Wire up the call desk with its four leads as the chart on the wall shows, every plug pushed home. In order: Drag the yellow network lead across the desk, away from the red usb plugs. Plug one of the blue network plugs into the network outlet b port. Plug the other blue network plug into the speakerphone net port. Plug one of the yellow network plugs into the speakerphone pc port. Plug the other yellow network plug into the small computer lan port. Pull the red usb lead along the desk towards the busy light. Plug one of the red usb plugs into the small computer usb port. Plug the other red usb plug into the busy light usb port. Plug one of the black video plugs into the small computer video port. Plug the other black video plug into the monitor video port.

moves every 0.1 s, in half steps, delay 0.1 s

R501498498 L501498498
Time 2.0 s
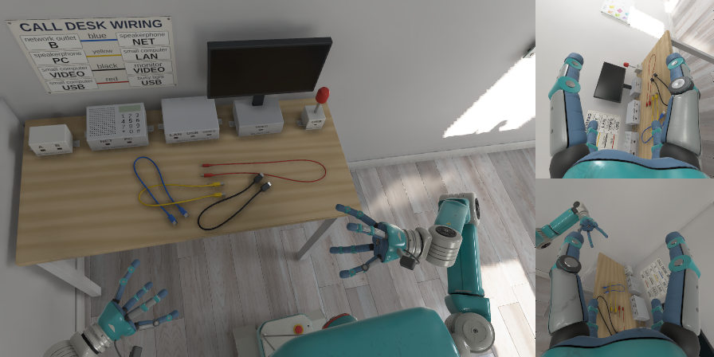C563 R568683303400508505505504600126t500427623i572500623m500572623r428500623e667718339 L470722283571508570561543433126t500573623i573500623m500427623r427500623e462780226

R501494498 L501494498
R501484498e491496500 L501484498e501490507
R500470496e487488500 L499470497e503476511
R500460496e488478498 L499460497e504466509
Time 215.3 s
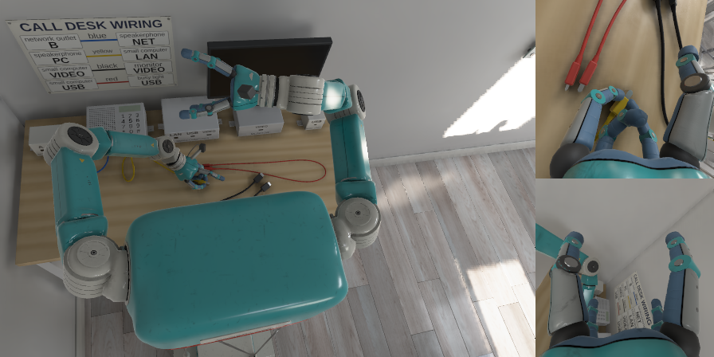C563 R486641363401508507507504600126t500427623i572500623m500572623r428500623e579686394 L489795385562578488576437485055t500585616i510500622m500517579r490500622e415704359

L500492498
L500484498
L500474500
L500464500
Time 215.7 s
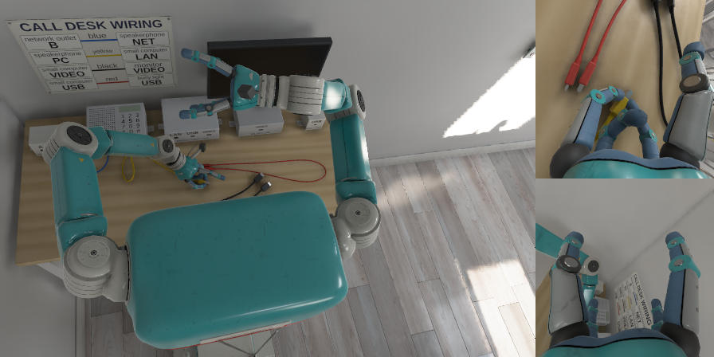C563 R486641363401508507507504600126t500427623i572500623m500572623r428500623e579686394 L489794385562578488576437485058t500588614i510500622m500517579r490500622e415702359

L500458498
L500460498
L500474498
hold
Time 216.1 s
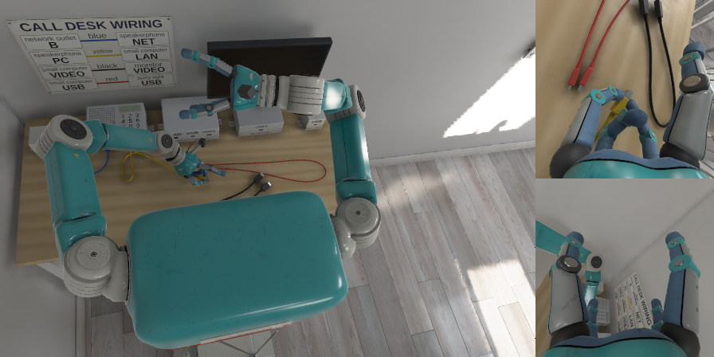C563 R486641363401508507507504600126t500427623i572500623m500572623r428500623e579686394 L489786385562578488576437485058t500588614i510500622m500517579r490500622e413696359

hold
hold
L508508491500502502500
L513520484502506502500
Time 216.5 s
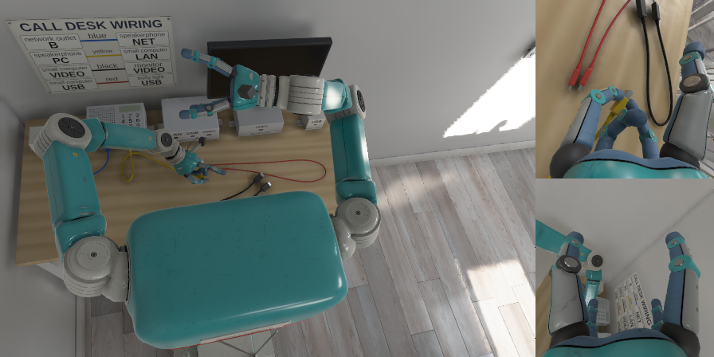C563 R486641363401508507507504600126t500427623i572500623m500572623r428500623e579686394 L489785385562578488576437485058t500588614i510500622m500517579r490500622e413695359

L516526478502506502500
L516526478501506504500
L511522484
L508518491502504502500
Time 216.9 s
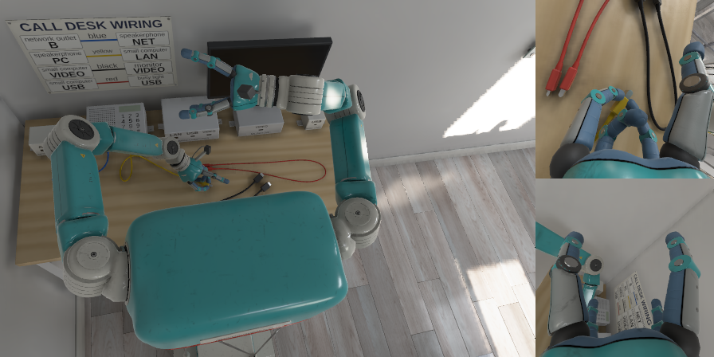C563 R486641363401508507507504600126t500427623i572500623m500572623r428500623e579686394 L492792381559579485577439481058t500588614i510500622m500517579r490500622e417698360

L503516494
L501514496500500500500
hold
hold
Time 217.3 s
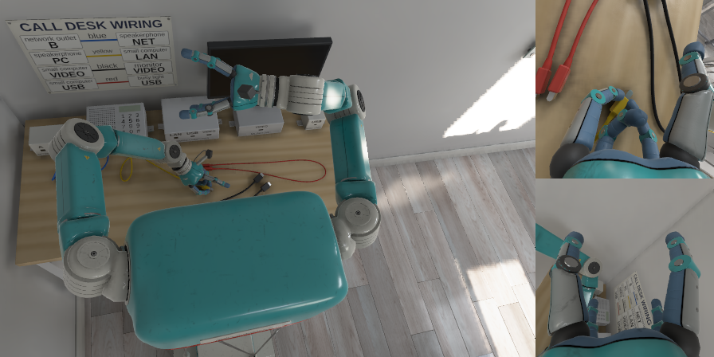C563 R486641363401508507507504600126t500427623i572500623m500572623r428500623e579686394 L493795380558580485577440480058t500588614i510500622m500517579r490500622e418701361

hold
Lt500502498i497500496r500500502
Li511500499r500500503
hold
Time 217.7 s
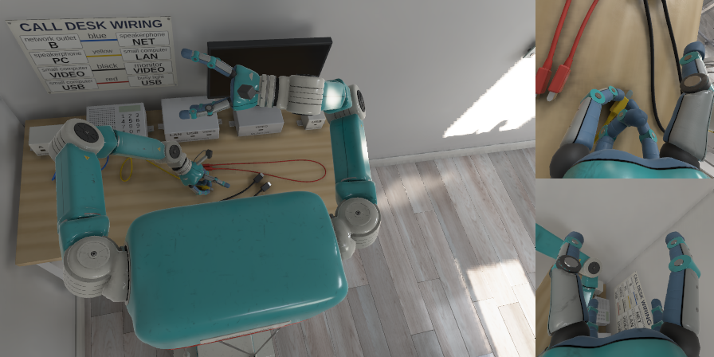C563 R486641363401508507507504600126t500427623i572500623m500572623r428500623e579686394 L493795380558580485577440480059t500589614i510500621m500517579r489500623e418701361

Li511500499
Lt500502499i510500500r502500499
Lt500502499i503500502r501500499
Lt500503499i500500503
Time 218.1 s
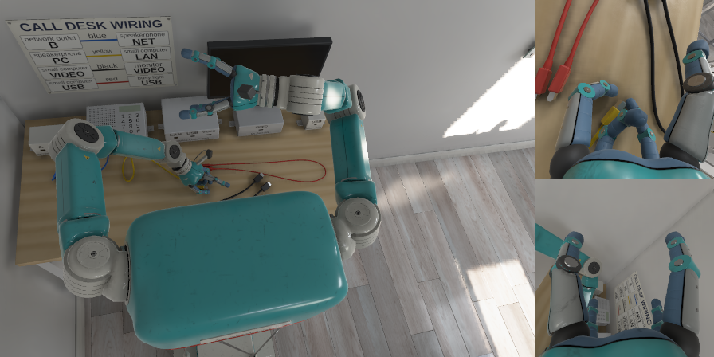C563 R486641363401508507507504600126t500427623i572500623m500572623r428500623e579686394 L493795380558580485577440480061t500591612i522500620m500517579r490500625e418701361

Lt500502499i497500502r499500499
Li497500501
hold
hold
L498486498504500501500
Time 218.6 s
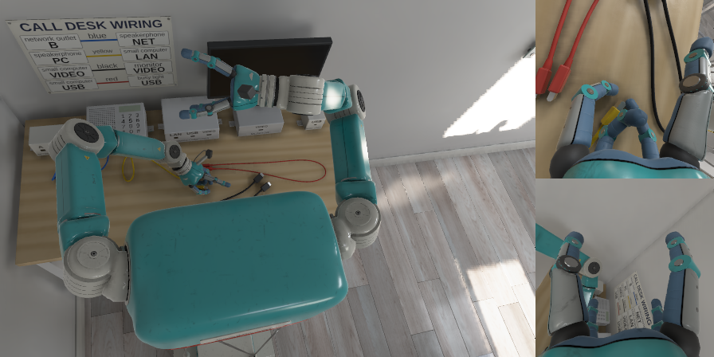C563 R486641363401508507507504600126t500427623i572500623m500572623r428500623e579686394 L493795380558580485577440480063t500593611i520500623m500517579r490500623e418701361

L493474495510500504500
L487474496517498507500
L480480497525498508500
L480484499527498507500t500500499
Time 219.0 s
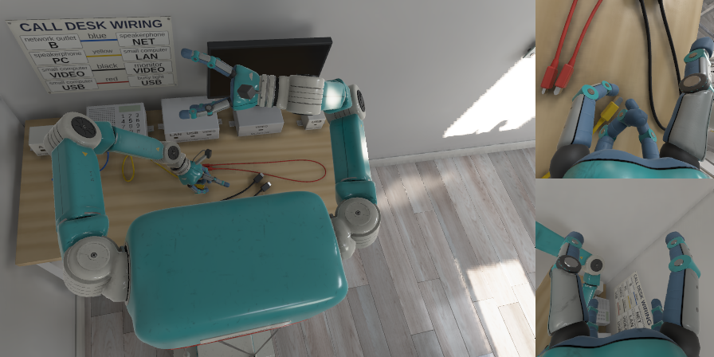C563 R486641363401508507507504600126t500427623i572500623m500572623r428500623e579686394 L491792380556582491579443476063t500593611i520500623m500517579r490500623e418694361

L484488499523498506500
L492492499511500504500
hold
hold
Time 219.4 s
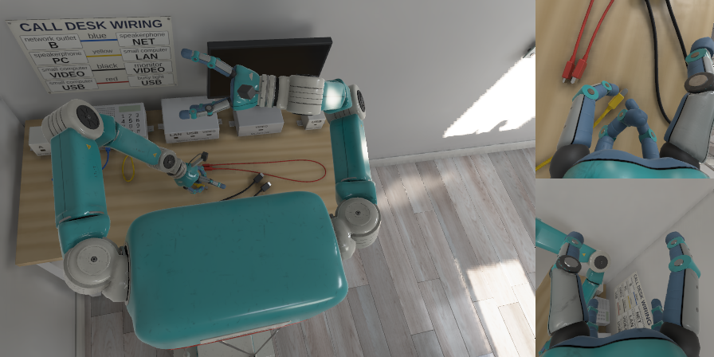C563 R486641363401508507507504600126t500427623i572500623m500572623r428500623e579686394 L488789380553585505581451469063t500593610i520500623m500517579r490500623e421684362

L500498498t500489508
Lt500464515
Lt500454516
Lt500453509
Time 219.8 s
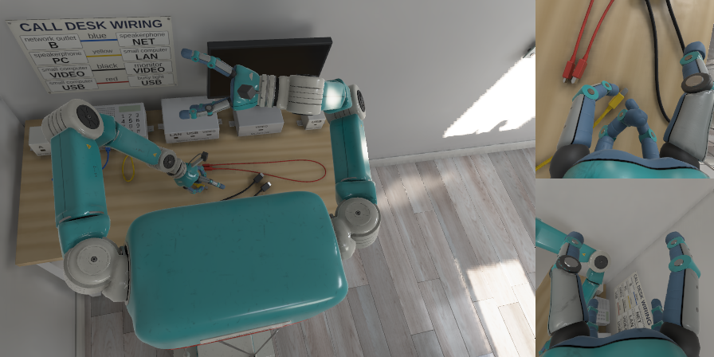C563 R486641363401508507507504600126t500427623i572500623m500572623r428500623e579686394 L488789380553585505581451468052t500582617i520500623m500517579r490500623e421684362

Lt500460501
Lt500465497
Lt500475496
hold
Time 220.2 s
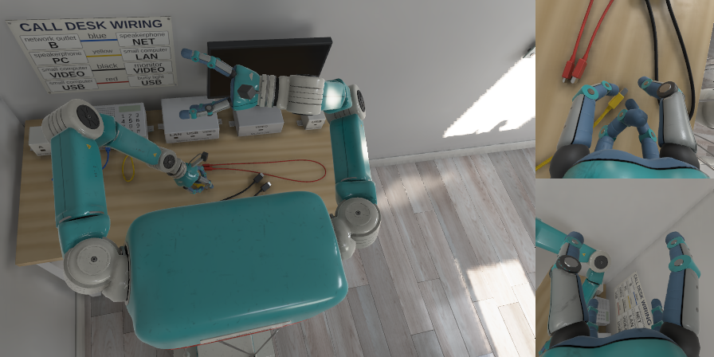C563 R486641363401508507507504600126t500427623i572500623m500572623r428500623e579686394 L488790380553585505581451468000t500528626i520500623m500517579r490500623e421684362

hold
Lt500498500
hold
hold
L490504500509504495500
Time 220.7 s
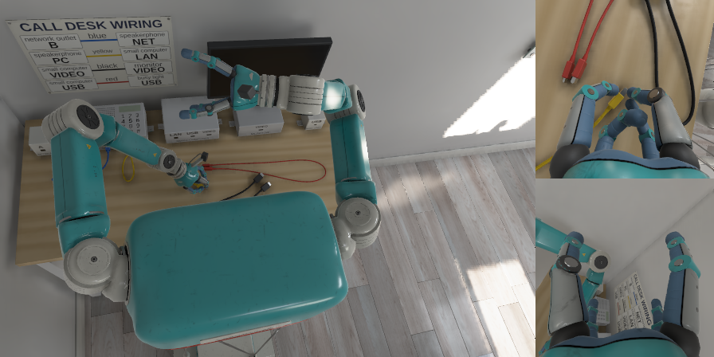C563 R486641363401508507507504600126t500427623i572500623m500572623r428500623e579686394 L488790380553585505581451468000t500514623i520500623m500517579r490500623e421684362

L481510503516508489500
L479514503519508485500
L479514503519508485500
L488514500514506488500
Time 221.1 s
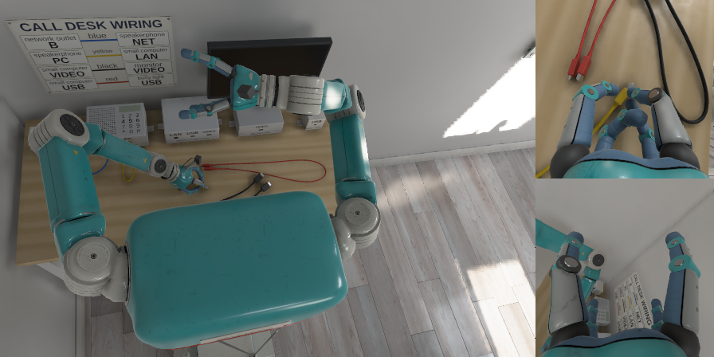C563 R486642363401508507507504600126t500427623i572500623m500572623r428500623e579686394 L484792381561579511575448459000t500514623i520500623m500517579r490500623e413691359

L496512499509502493500
L500506500
hold
L500498498
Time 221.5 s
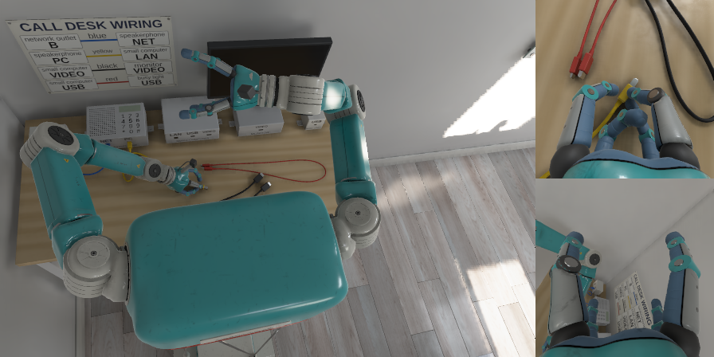C563 R486641363401508507507504600126t500427623i572500623m500572623r428500623e579686394 L483795381564576514572448454000t500514623i520500623m500517579r490500623e406699355

hold
Li493500500r505500499
hold
Li494500500
hold
Li497500500r504500498
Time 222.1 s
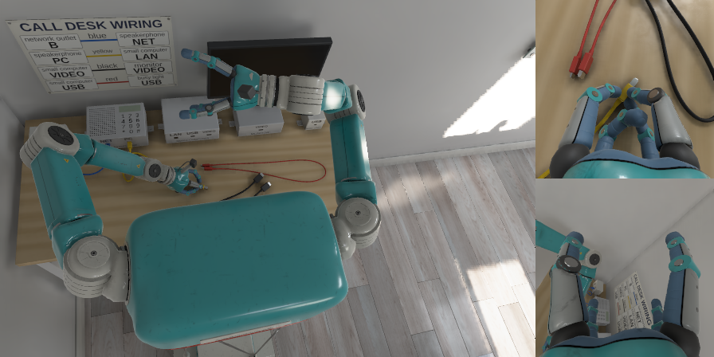C563 R486641363401508507507504600126t500427623i572500623m500572623r428500623e579686394 L483795381564576514572448454000t500514623i515500624m500517579r493500623e406699355

Li495500499r506500497
L500498498i494500498r508500496
Li493500497r509500496
Li492500496r509500495
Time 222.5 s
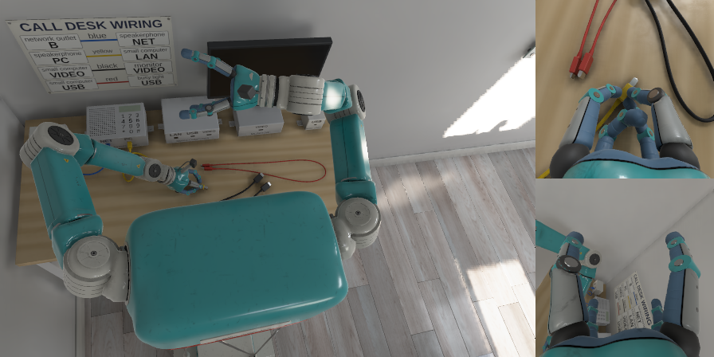C563 R486641363401508507507504600126t500427623i572500623m500572623r428500623e579686394 L483795381564576514572448454000t500514623i515500624m500517579r494500622e406699355

Li491500496
hold
hold
L502498502489500502500
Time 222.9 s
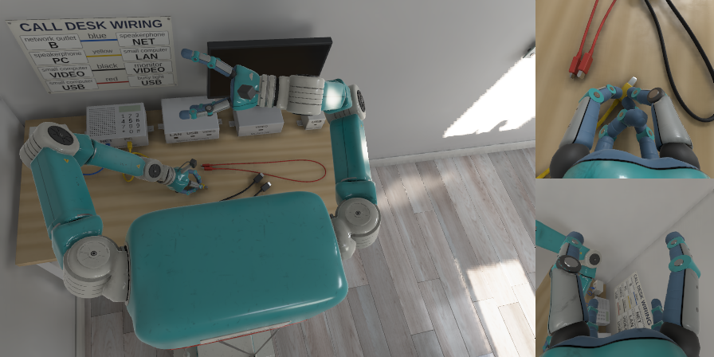C563 R486641363401508507507504600126t500427623i572500623m500572623r428500623e579686394 L483795381564576514572447454000t500514623i514500623m500517579r496500622e406699355

L501496504479500507500
L503496505472500508500e520496512
L503496507470502509500
L503496507468502511500
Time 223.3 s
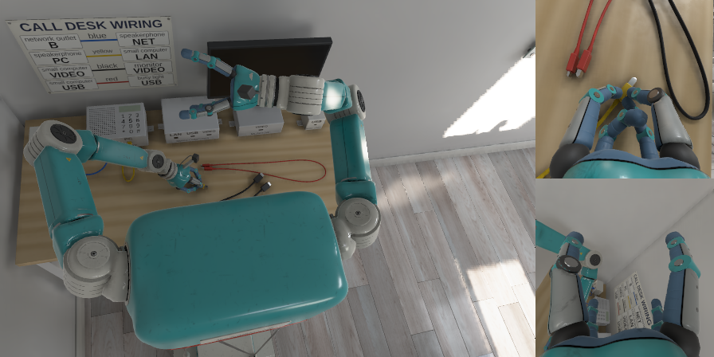C563 R486641363401508507507504600126t500427623i572500623m500572623r428500623e579686394 L483794382561580502574444463000t500514623i513500623m500517579r496500621e408698356

L503496507468500511500i500500499r497500501
L503496507468500509500r496500502
L505496505468500509500r494500502
L505498505468500511500
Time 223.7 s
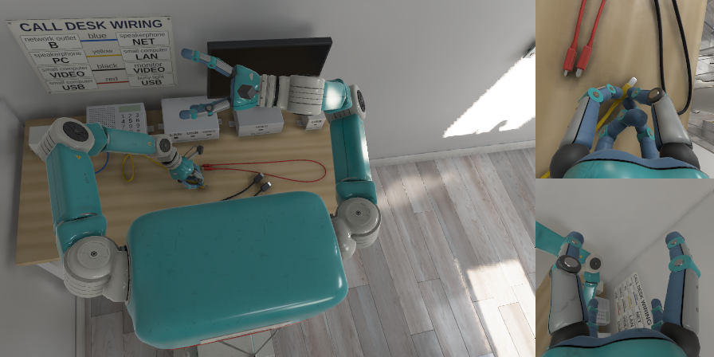C563 R486642363401508507507504600126t500427623i572500623m500572623r428500623e579686394 L484794383555582482578443476000t500514623i514500623m500517579r494500623e414699359

L503498507468500511500i499500501r499500500
L503498507468500509500r502500499
L503498507468500509500i500500502r503500499
L503498505468500511500r503500499
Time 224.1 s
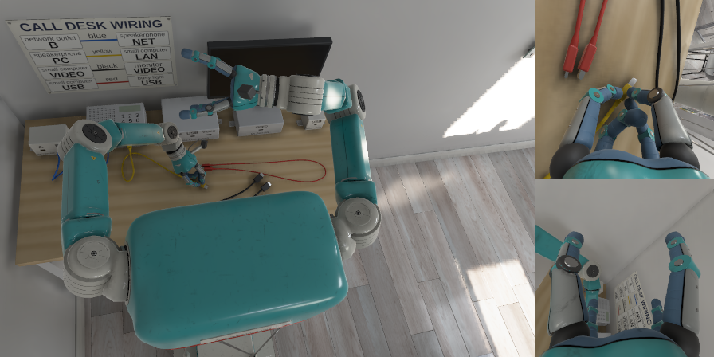C563 R486641363401508507507504600126t500427623i572500623m500572623r428500623e579686394 L484793385548579462583445490000t500514623i513500623m500517579r492500623e422703362

L503500505470500509500
L503500505472500508500
L501498504477500506500i500500499
L502498502487500504500i500500498
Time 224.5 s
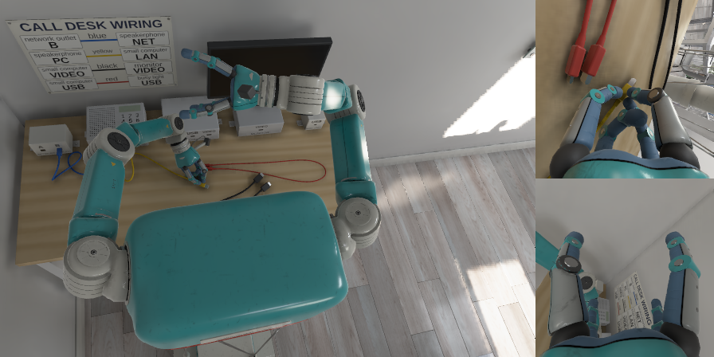C563 R486641363401508507507504600126t500427623i572500623m500572623r428500623e579686394 L485794385543572446586449502000t500514623i513500624m500517579r494500622e434711362

hold
Lr501500500
Li500500501
L500496500502500500500i500500501r502500500
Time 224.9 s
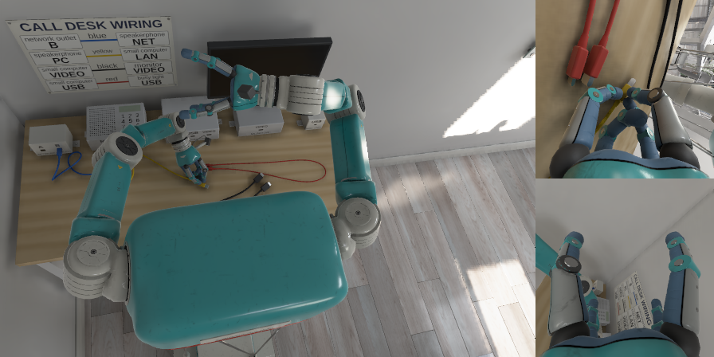C563 R486641363401508507507504600126t500427623i572500623m500572623r428500623e579686394 L485794386543570443587451504000t500514623i513500622m500517579r494500622e438714361

L500498500511500498500r502500499
L500500500521500495500
L500500500525500494500r501500499
L500500502523500494500r500500499
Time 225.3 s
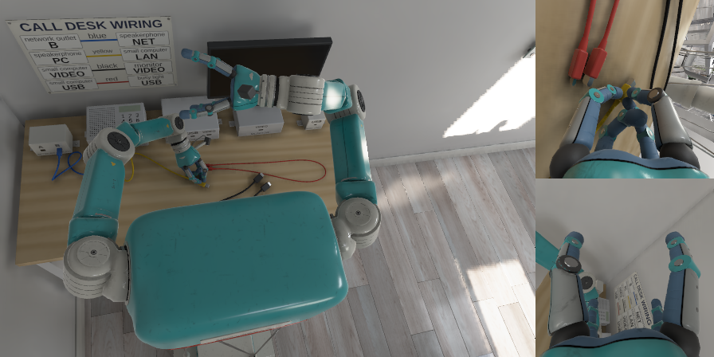C563 R486641363401508507507504600126t500427623i572500623m500572623r428500623e579686394 L485794386544575450586448499000t500514623i513500623m500517579r496500622e434711362

L500498502513500496500r499500500
L500500500
hold
Lr501500500
L500500498502500500500r502500500
L503498496505504509500r503500500
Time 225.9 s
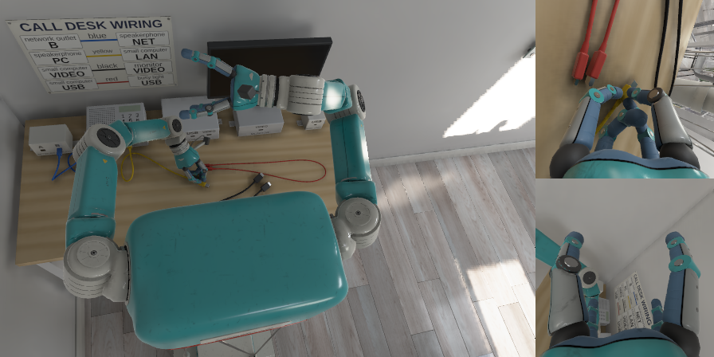C563 R486641363401508507507504600126t500427623i572500623m500572623r428500623e579686394 L485794387546577456584446495000t500514623i513500623m500517579r494500622e429708362

L503498496505508517500r504500500
L505500497506510523500
L505500497508510528500
L505500497509510530500r502500499
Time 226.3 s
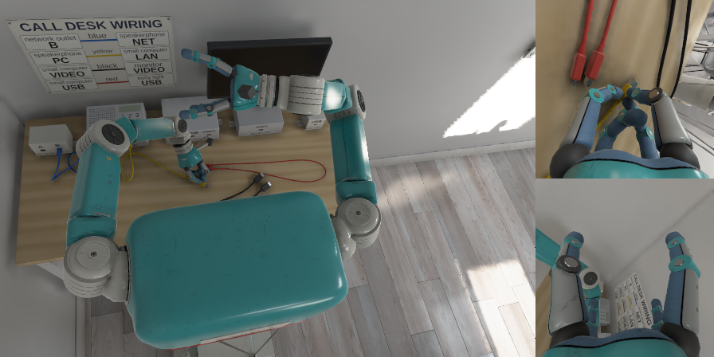C563 R486641363401508507507504600126t500427623i572500623m500572623r428500623e579686394 L485793387536583457589456489000t500514623i513500623m500517579r495500623e433703364

L503502496509510528500r501500498
L503502496509510528500r500500497
L503502496509510528500r498500498
L505500497508510526500r496500499
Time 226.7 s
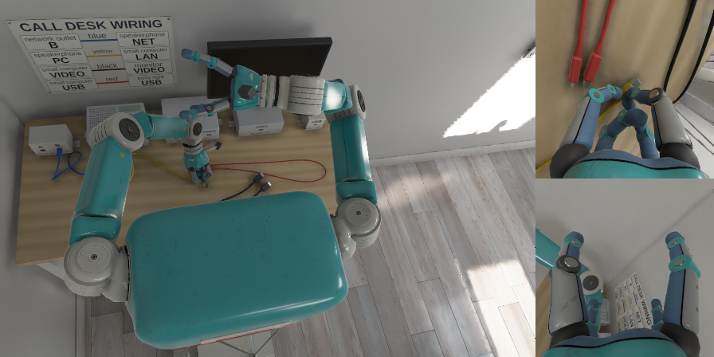C563 R486641363401508507507504600126t500427623i572500623m500572623r428500623e579686394 L485793387514591462595476480000t500514623i513500623m500517579r497500621e442697365

L503500496507508521500r497500501
L501502496504506513500t500499500r499500502
L498502498501502506500
Lt500500499r501500501
